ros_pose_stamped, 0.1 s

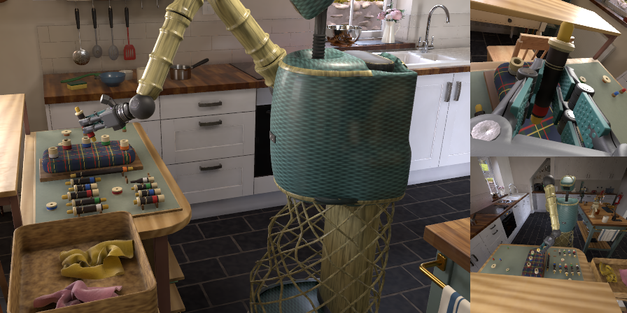R 824 -174 194, 79 -49 -36, -48 -87 12, 22. Base. Camera 724 1599 741, -22 -91 -36, -97 23 1
pose: {position: {x: 0.8239, y: -0.1740, z: 0.1944}, orientation: {x: 0.808, y: -0.172, z: 0.532, w: 0.188}}
gripper: {position: 0.0215}
base: {forward: 0.0000, left: 0.0000, turn_left: 0.000}

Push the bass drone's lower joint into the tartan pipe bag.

pose: {position: {x: 0.8584, y: -0.1996, z: 0.1962}, orientation: {x: 0.739, y: -0.203, z: 0.607, w: 0.210}}
gripper: {position: 0.0000}
